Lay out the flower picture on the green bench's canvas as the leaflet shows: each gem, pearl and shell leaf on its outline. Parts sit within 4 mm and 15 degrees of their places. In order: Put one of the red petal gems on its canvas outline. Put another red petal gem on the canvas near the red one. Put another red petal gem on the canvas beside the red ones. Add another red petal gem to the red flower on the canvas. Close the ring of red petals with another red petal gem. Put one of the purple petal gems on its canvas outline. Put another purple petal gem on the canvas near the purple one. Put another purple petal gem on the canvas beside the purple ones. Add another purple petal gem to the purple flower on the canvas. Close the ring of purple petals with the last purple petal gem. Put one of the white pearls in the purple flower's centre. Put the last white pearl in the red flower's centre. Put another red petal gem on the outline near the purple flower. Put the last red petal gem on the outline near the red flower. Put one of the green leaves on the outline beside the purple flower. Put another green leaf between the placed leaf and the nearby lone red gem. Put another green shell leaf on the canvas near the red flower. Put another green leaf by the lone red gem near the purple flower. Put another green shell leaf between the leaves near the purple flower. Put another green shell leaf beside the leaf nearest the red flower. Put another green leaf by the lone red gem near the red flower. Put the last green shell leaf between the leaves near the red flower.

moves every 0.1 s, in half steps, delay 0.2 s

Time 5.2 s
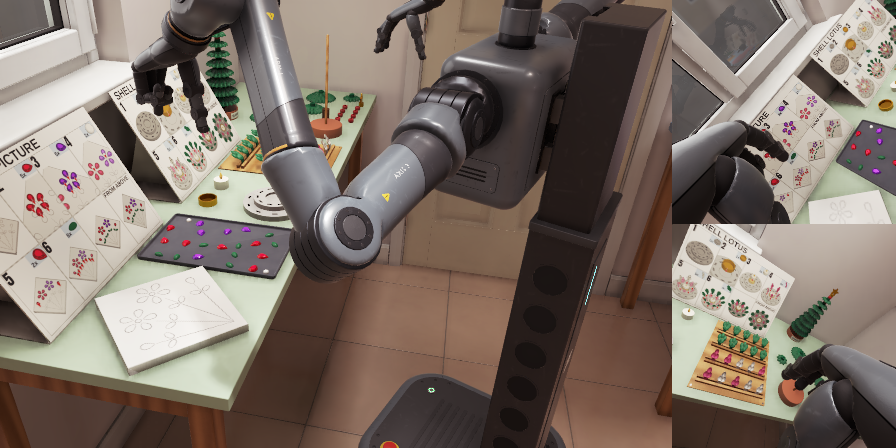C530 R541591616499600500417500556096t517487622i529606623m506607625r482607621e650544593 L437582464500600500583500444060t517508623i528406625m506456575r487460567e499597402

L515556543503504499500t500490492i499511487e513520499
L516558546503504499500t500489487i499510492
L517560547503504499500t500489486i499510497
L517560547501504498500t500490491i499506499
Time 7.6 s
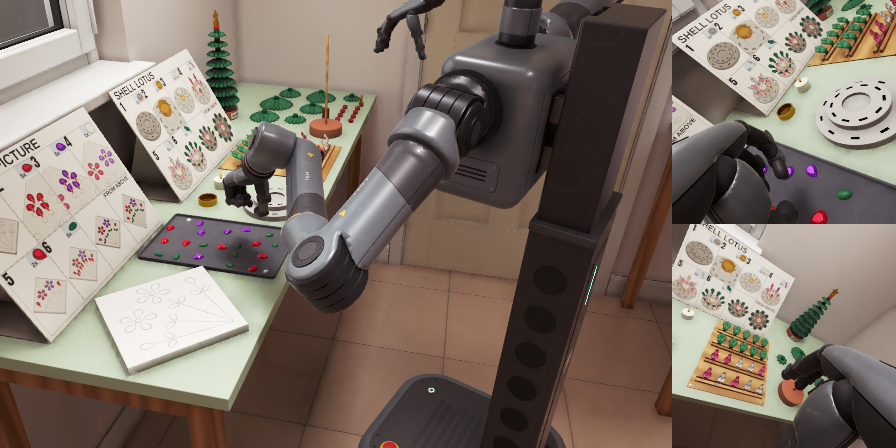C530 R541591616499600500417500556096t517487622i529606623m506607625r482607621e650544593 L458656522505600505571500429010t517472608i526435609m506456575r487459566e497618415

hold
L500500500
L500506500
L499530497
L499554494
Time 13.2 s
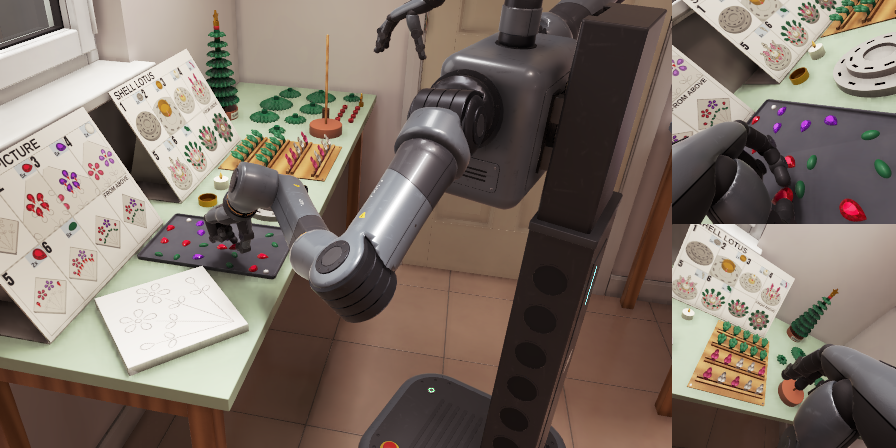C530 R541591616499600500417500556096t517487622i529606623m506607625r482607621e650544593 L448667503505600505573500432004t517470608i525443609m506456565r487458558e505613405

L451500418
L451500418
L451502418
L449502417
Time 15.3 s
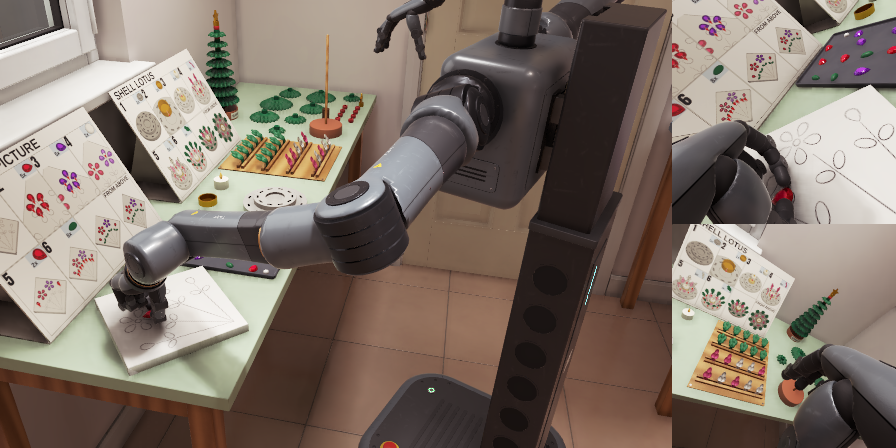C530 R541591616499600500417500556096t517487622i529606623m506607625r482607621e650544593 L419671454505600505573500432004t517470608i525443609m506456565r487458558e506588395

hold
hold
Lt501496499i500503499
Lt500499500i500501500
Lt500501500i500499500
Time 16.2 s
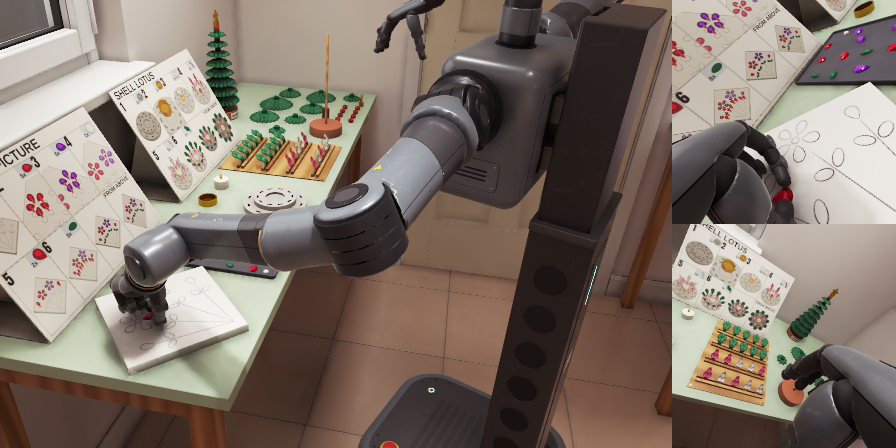C530 R541591616499600500417500556096t517487622i529606623m506607625r482607621e650544593 L419672454505600505573500432005t517471608i525442609m506456565r487458558e506589395

hold
Lr500500501
L500496500t500498500m500500507r500500507e494490501
L500490500i500502499
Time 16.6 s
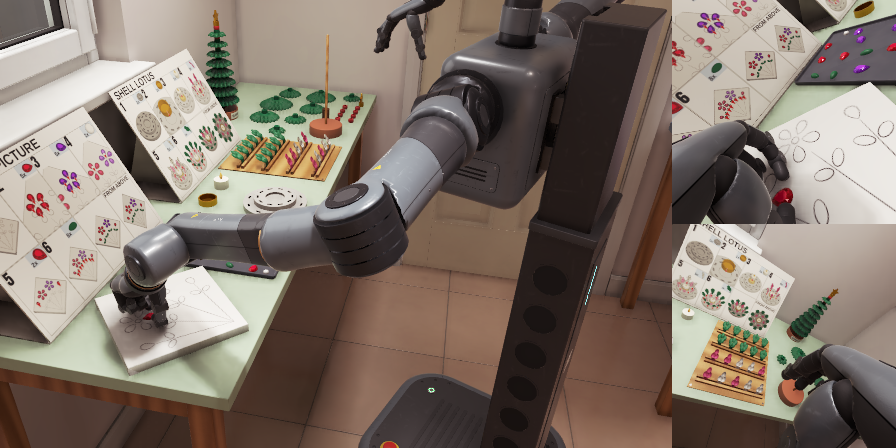C530 R541591616499600500417500556096t517487622i529606623m506607625r482607621e650544593 L419672454505600505573500432012t517474608i526436609m506456568r487459560e506589395

L502484501t501496499i500504498m500500503r500500502
L503476502501498498500t500498500i500500499m500500502r500500501
L512468510501488498500t500499500i500499500
L525464523498476499500i500498501e516468489
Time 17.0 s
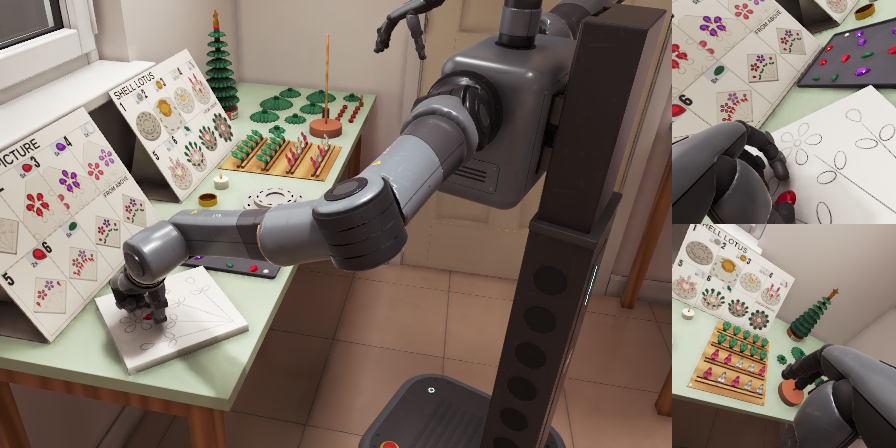C530 R541591616499600500417500556096t517487622i529606623m506607625r482607621e650544593 L419670454504600505573500432009t517472607i525437608m506456574r487459566e506586395

L542476542498468499500r500500501e529500485
L551490550500464500500e536540485
L535498534502476501500e528540490
L511500512e508516498
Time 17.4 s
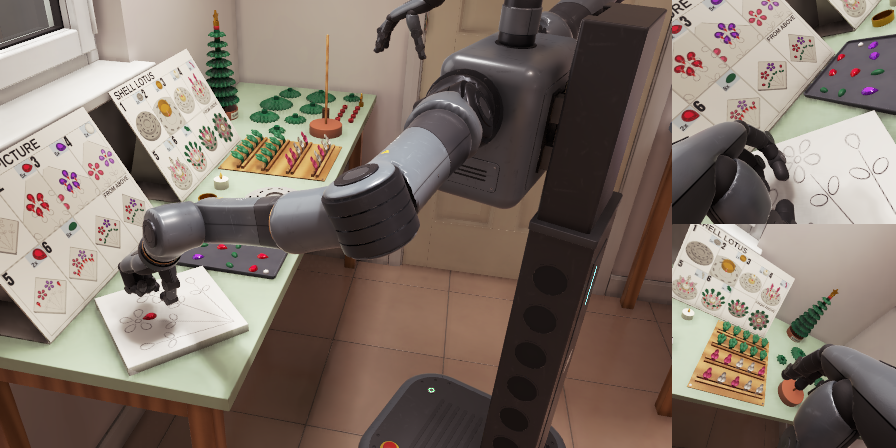C530 R541591616499600500417500556096t517487622i529606623m506607625r482607621e650544593 L424663459505600505583499444008t517471607i525436609m506457575r487460566e509582393

L499502502500498500500e500502500
hold
hold
L529500528500484500500t500502500i500498500
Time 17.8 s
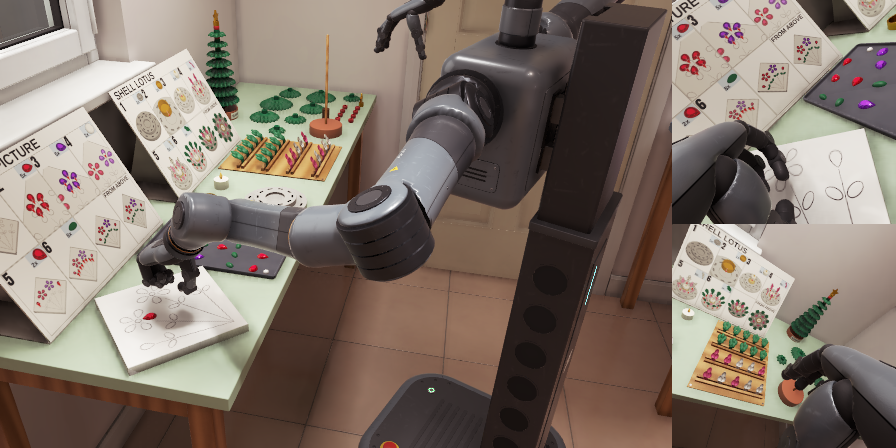C530 R541591616499600500417500556096t517487622i529606623m506607625r482607621e650544593 L429663464503600506588500453008t517471607i525436609m506457575r487460567e513588392

L558500557500468500500
L568498568500460500500
L567500570500458500500
L567508570500458500500
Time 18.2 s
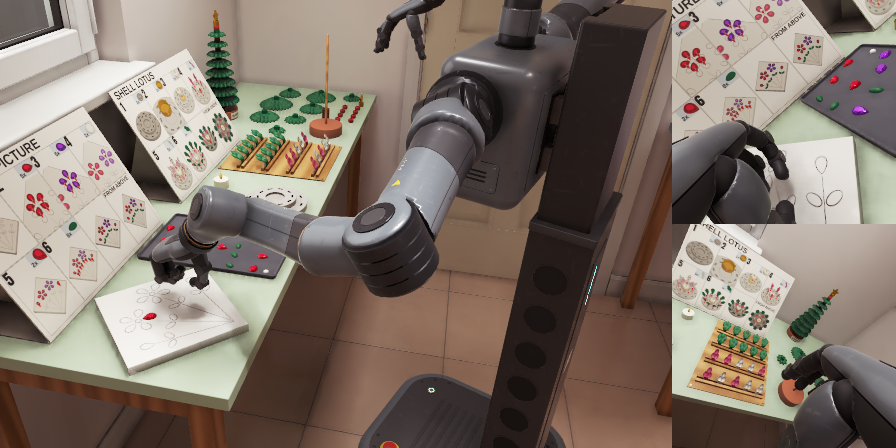C530 R541591616499600500417500556096t517487622i529606623m506607625r482607621e650544593 L435663470503600506593500464010t517473607i526435609m506456575r487460567e515595392

L565516568500460500500
L563520565500460500500
L557520559500462500500
L546522547500468500500
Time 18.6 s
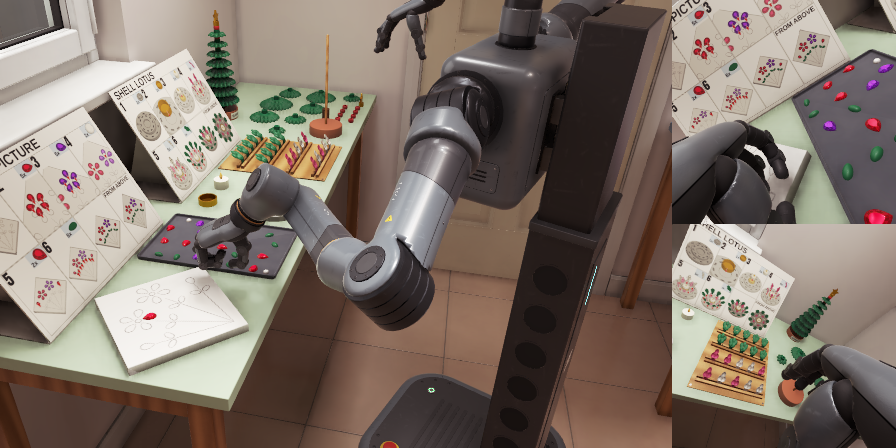C530 R541591616499600500417500556096t517487622i529606623m506607625r482607621e650544593 L449665485501600507600500494011t517473607i526434609m506456575r487460567e515612399

L532520532500474500500
L517512518
L506504506498496499500
hold
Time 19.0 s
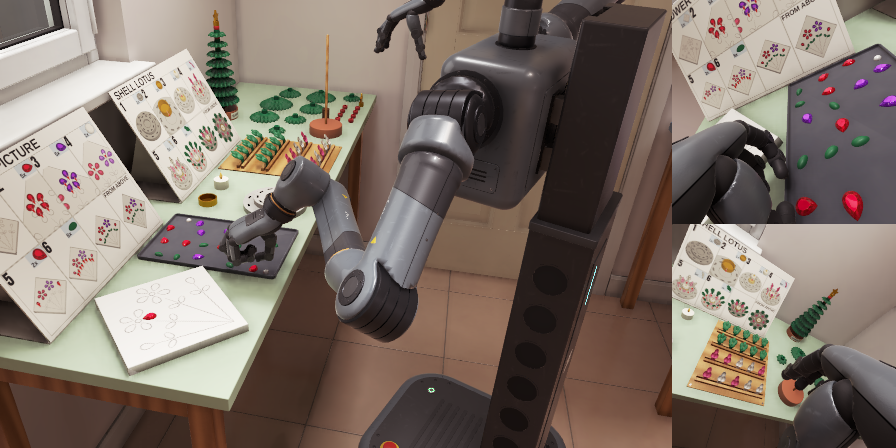C530 R541591616499600500417500556096t517487622i529606623m506607625r482607621e650544593 L459669496498600507598501519011t517473607i526434609m506456575r487460567e514627410

hold
L501516498501500498500
L502528497
L502528497
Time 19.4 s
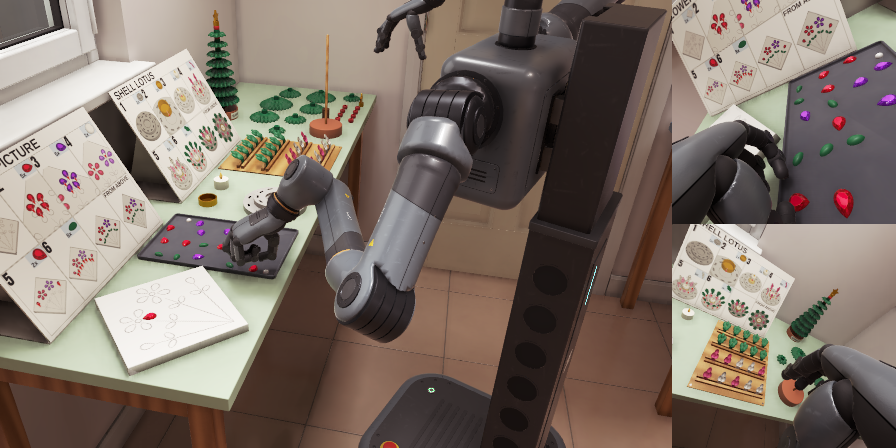C530 R541591616499600500417500556096t517487622i529606623m506607625r482607621e650544593 L460670496498600507598500521011t517473607i526434609m506456575r487460567e514628412

L501520498
L500514500
L500508500
hold
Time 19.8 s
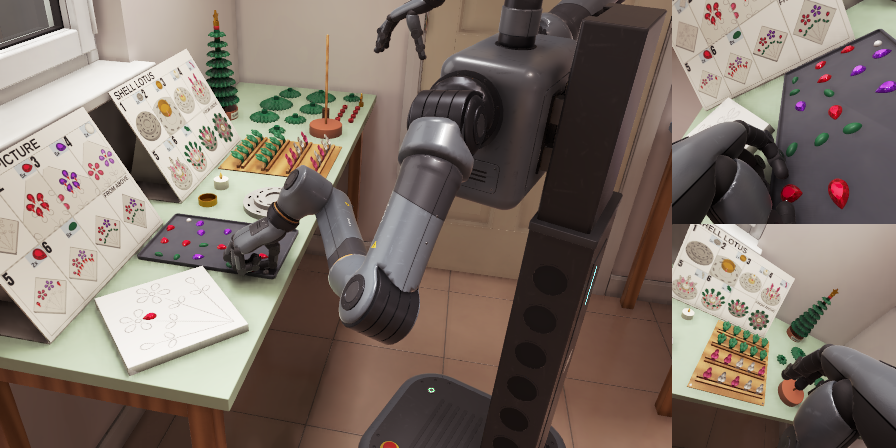C530 R541591616499600500417500556096t517487622i529606623m506607625r482607621e650544593 L460675496499600507598500521011t517473607i526434609m506456575r487460567e515629412

hold
Lt501498501i500502501
Lt500496501i499504501
hold
Lt500496500i499505500
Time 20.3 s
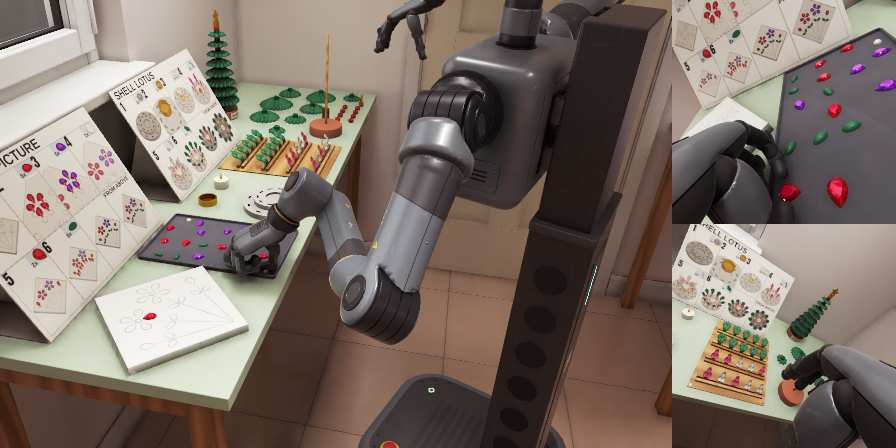C530 R541591616499600500417500556096t517487622i529606623m506607625r482607621e650544593 L460676496499600507598500521010t517473607i526435609m506456575r487460567e515629412

Li499505500
Li499505500
Lt500501500i500502500
Li500502499m500500499r500500499
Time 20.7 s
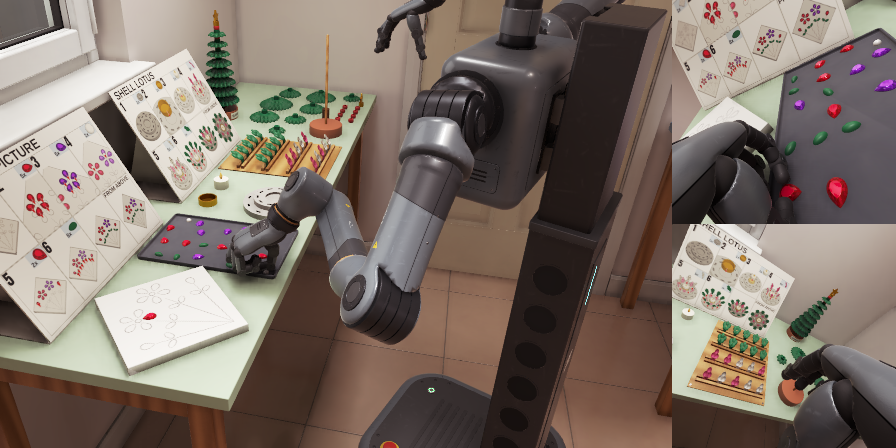C530 R541591616499600500417500556096t517487622i529606623m506607625r482607621e650544593 L460676496498600507598500521004t517469607i525441609m506456575r487460567e515629412

Lt501498499i500503498m500500497r500500497
hold
Lt501496499i500504498m500500497r500500497
Li500504499m500500497r500500497
hold
Lm500500497r500500497
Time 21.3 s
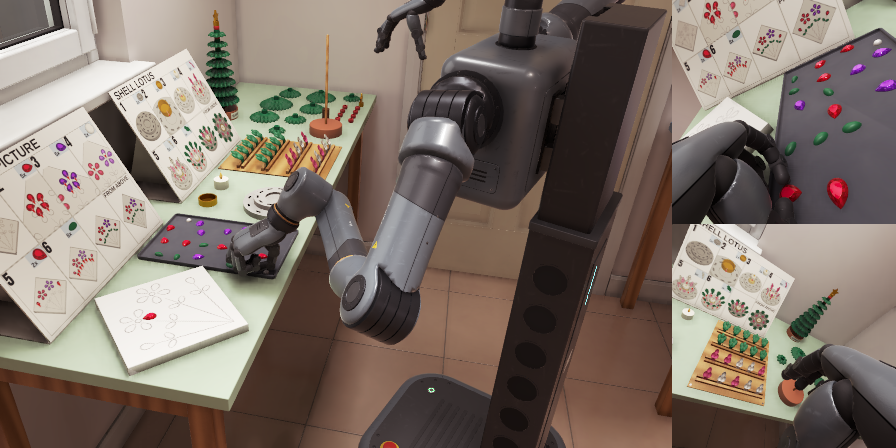C530 R541591616499600500417500556096t517487622i529606623m506607625r482607621e650544593 L460676496498600507598500521004t517470607i525441609m506456572r487460564e515629412

L501502498
L501498498m500500497r500499498
L500492500
L500482500
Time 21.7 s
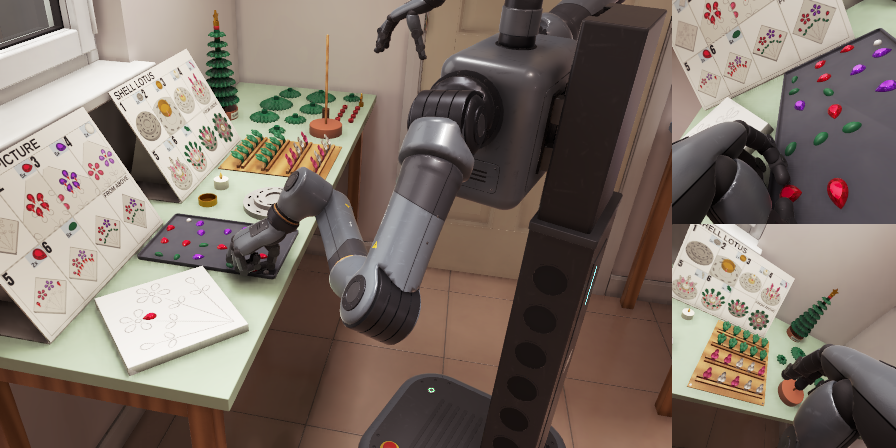C530 R541591616499600500417500556096t517487622i529606623m506607625r482607621e650544593 L460676496499600507598500521004t517470607i525441609m506456569r487460560e515629412

L498476496t500496499m500499498r500499498
L492476490
L481476481e494478484
L470478469500502500500
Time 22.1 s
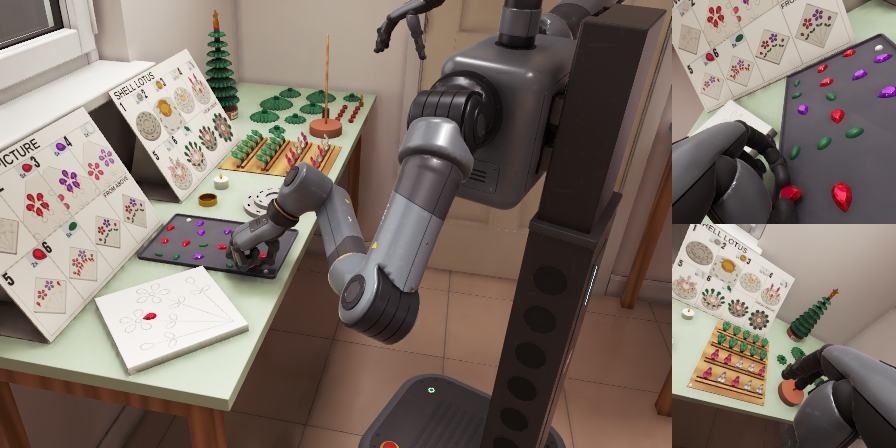C530 R541591616499600500417500556096t517487622i529606623m506607625r482607621e650544593 L460672495499600507598500521004t517470607i525442609m506456566r487458559e515629411

L458484454
L447490442500504500500
L438496434499504502500e508458462
L432498428499504502500e508456465
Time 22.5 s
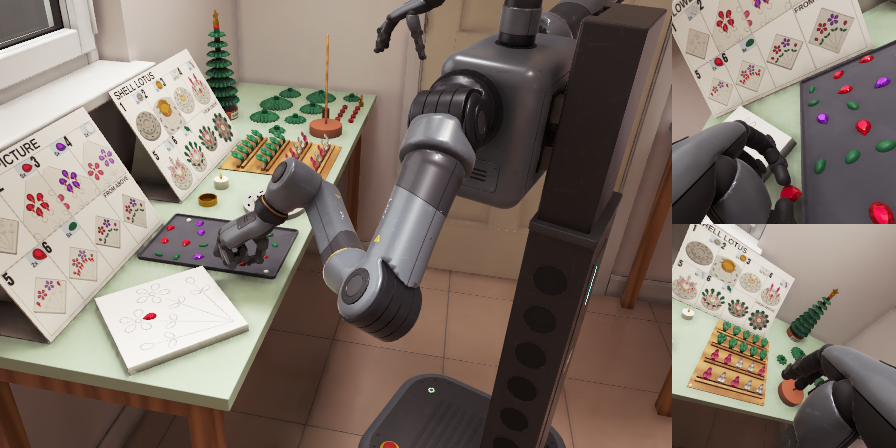C530 R541591616499600500417500556096t517487622i529606623m506607625r482607621e650544593 L454668489499600507598499520004t517470608i525442609m506455565r487458557e515623407

L431500427500504500500e508462472
L429500426500504500500e508466477
L429500426501504503500e505470482
L429498426501504503500e500472486
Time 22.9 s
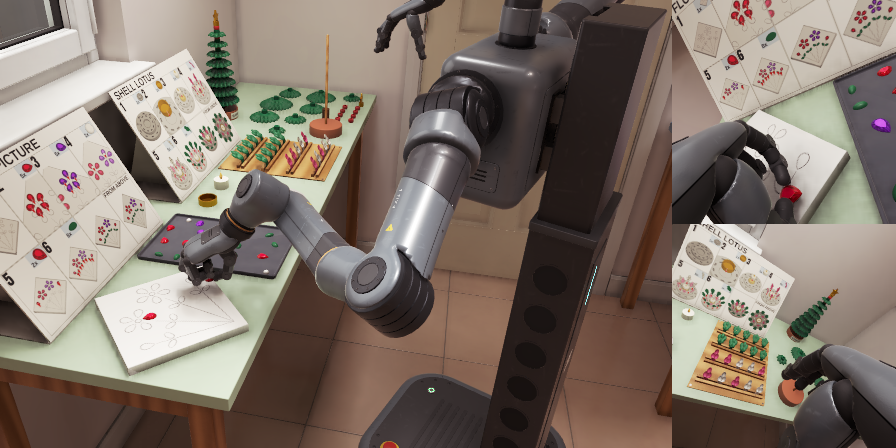C530 R541591616499600500417500556096t517487622i529606623m506607625r482607621e650544593 L440668473499600507599499517004t517470608i525442609m506455565r487458557e517614399

L432500425500504500500e495474490
L432500425e490476493
L438500434499502502500
L448498445
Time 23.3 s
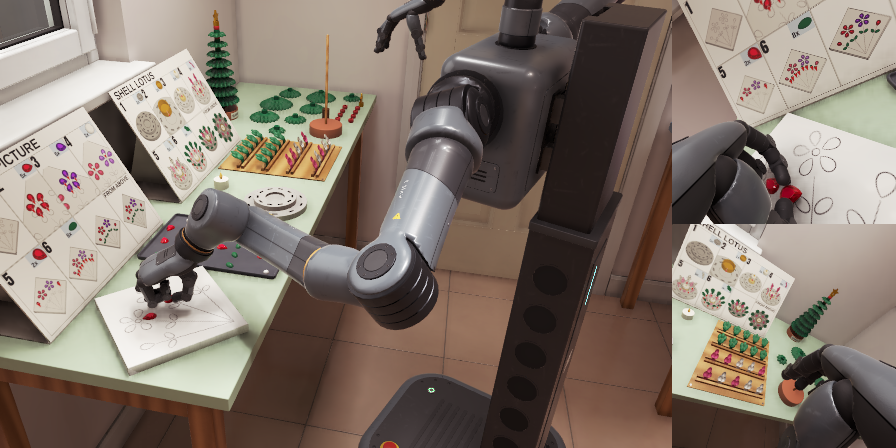C530 R541591616499600500417500556096t517487622i529606623m506607625r482607621e650544593 L424668457500600507599499513004t517470608i525442609m506455565r487458557e517608396

L465498463500502500500
L480498480
L493500493
L499500497499500502500
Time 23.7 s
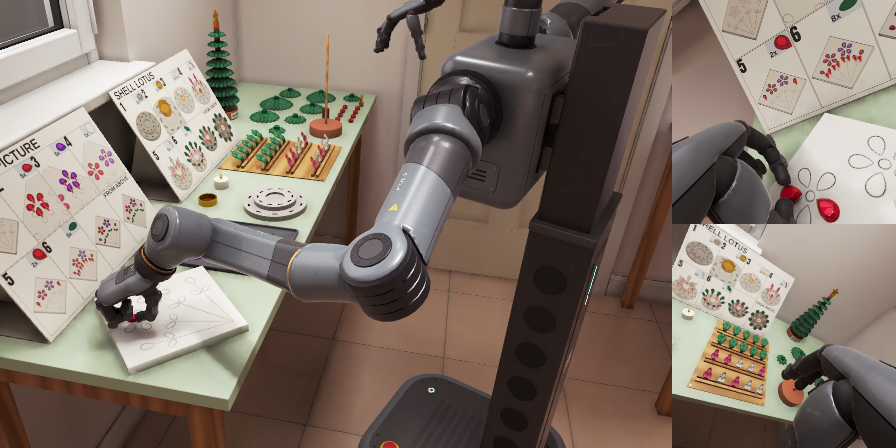C530 R541591616499600500417500556096t517487622i529606623m506607625r482607621e650544593 L413668444500600507599499512004t517470608i525442609m506455565r487458557e514605396

hold
hold
L500510500
L500520500
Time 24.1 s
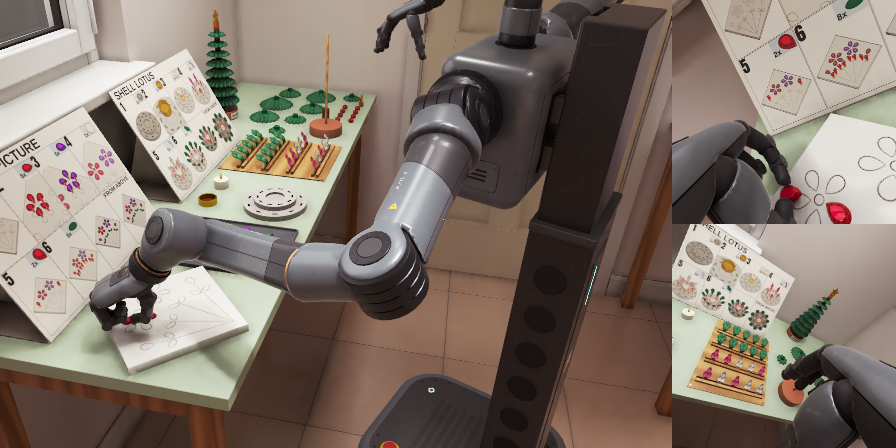C530 R541591616499600500417500556096t517487622i529606623m506607625r482607621e650544593 L412667443499600507599500512004t517470608i525442609m506455565r487458557e514604396

L500520500500502500500
L500514500
L500508500
L502506501
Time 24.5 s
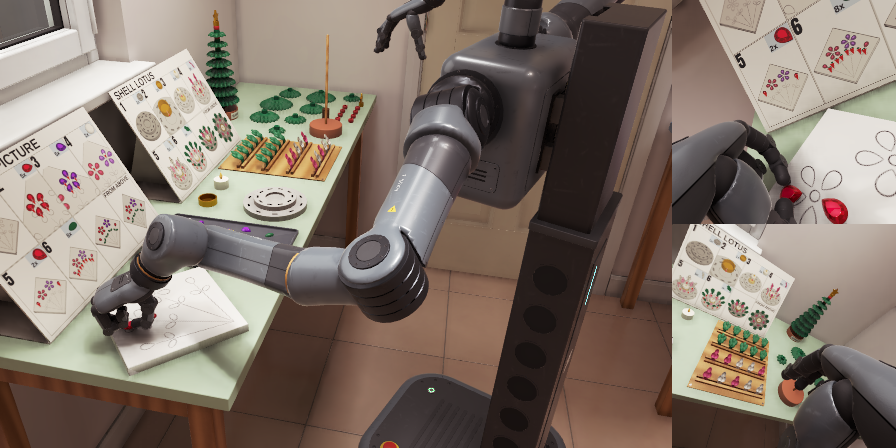C530 R541591616499600500417500556096t517487622i529606623m506607625r482607621e650544593 L412670443499600507599500511004t517470608i525442609m506455565r487458557e514606396

hold
hold
hold
Lt501498499i500502499
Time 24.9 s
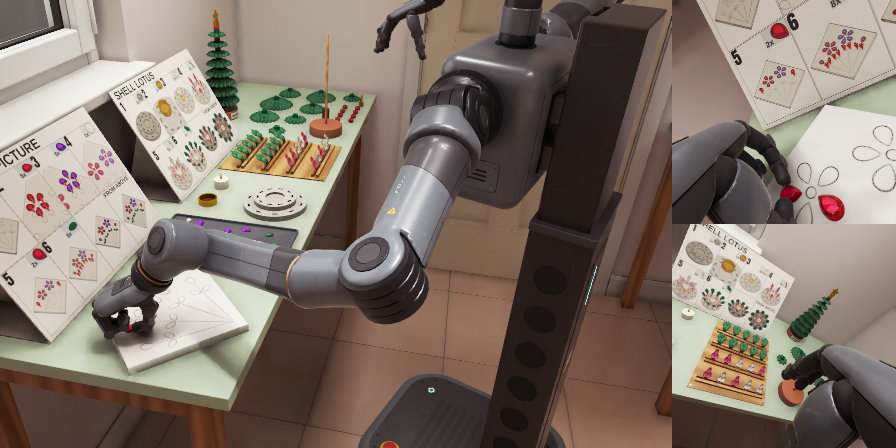C530 R541591616499600500417500556096t517487622i529606623m506607625r482607621e650544593 L412672444499600507599500511004t517470608i525442609m506455565r487458557e514607397

Lt500501500i500501500
Li500499500
Lt500502500i500498500
Lt500503500i500497500
Lt500504500i500496500
